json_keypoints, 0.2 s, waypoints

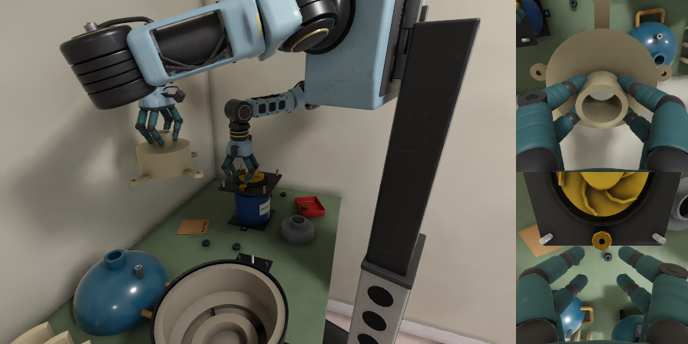R 381 32 224, 0 0 -100, -95 -31 0, 35, tips 19 -26 131, 19 25 131, -19 26 131, -19 -25 131. L 466 245 396, 0 0 -100, -17 99 0, 30, tips 18 23 130, 19 -23 130, -19 -24 130, -19 24 130. Base. Camera -152 631 594, 56 -73 -40, -80 -61 -1
{"right": {"points": [380.2, 31.6, 344.0, 407.0, 40.4, 224.1, 354.4, 23.4, 223.8], "thumb": [18.7, -26.2, 131.3], "index": [18.6, 25.3, 130.7], "middle": [-18.6, 25.5, 131.2], "ring": [-18.6, -25.4, 131.0]}, "left": {"points": [465.8, 245.3, 516.3, 461.4, 269.9, 396.3, 469.8, 220.7, 396.3], "thumb": [18.0, 23.0, 129.9], "index": [18.6, -23.2, 130.3], "middle": [-18.6, -24.4, 130.1], "ring": [-18.6, 23.9, 130.0]}, "base": [0.0, 0.0, 0.000]}

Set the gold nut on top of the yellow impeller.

{"right": {"points": [380.4, 31.0, 326.5, 407.2, 39.5, 206.6, 354.1, 22.7, 206.4], "thumb": [18.7, -25.9, 131.2], "index": [18.6, 25.7, 130.8], "middle": [-18.6, 26.1, 131.5], "ring": [-18.6, -25.8, 131.0]}, "left": {"points": [465.5, 245.0, 517.7, 462.5, 262.1, 397.8, 468.3, 228.0, 397.7], "thumb": [17.2, -1.9, 119.0], "index": [24.6, 14.9, 109.8], "middle": [-13.6, 15.6, 108.1], "ring": [-13.6, -16.1, 107.0]}}
